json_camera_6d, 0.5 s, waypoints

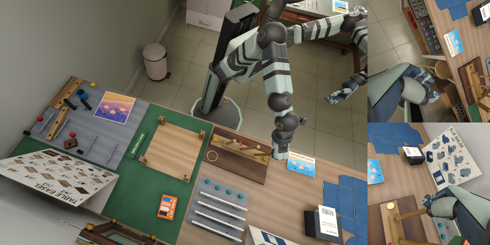R 379 120 731, 7 18 98, 17 97 -19, 0, tips 29 55 86, 17 35 53, 4 34 54, -8 32 49. L 731 -120 873, -93 34 11, -31 -60 -74, 20, tips 12 -23 105, 18 -55 105, 3 -55 105, -10 -56 102. Base. Camera 962, 3 -42 -91
{"right": {"position": [0.379, 0.120, 0.731], "rotation": [0.984, -0.177, -0.034, 0.168, 0.968, -0.186], "gripper": 0.000, "thumb": [0.029, 0.055, 0.086], "index": [0.017, 0.035, 0.053], "middle": [0.004, 0.034, 0.054], "ring": [-0.008, 0.032, 0.049]}, "left": {"position": [0.731, -0.120, 0.873], "rotation": [0.180, 0.723, -0.667, -0.307, -0.603, -0.736], "gripper": 0.020, "thumb": [0.012, -0.023, 0.105], "index": [0.018, -0.055, 0.105], "middle": [0.003, -0.055, 0.105], "ring": [-0.010, -0.056, 0.102]}, "base": [0.000, 0.000, 0.000]}

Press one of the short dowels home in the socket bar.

{"right": {"position": [0.368, 0.124, 0.733], "rotation": [0.984, -0.173, -0.032, 0.164, 0.968, -0.188], "gripper": 0.000, "thumb": [0.029, 0.055, 0.085], "index": [0.017, 0.035, 0.054], "middle": [0.004, 0.034, 0.054], "ring": [-0.008, 0.032, 0.050]}, "left": {"position": [0.732, -0.120, 0.873], "rotation": [0.180, 0.723, -0.667, -0.307, -0.603, -0.736], "gripper": 0.019, "thumb": [0.012, -0.023, 0.105], "index": [0.018, -0.056, 0.106], "middle": [0.003, -0.055, 0.105], "ring": [-0.010, -0.056, 0.102]}, "base": [0.000, 0.001, 0.001]}
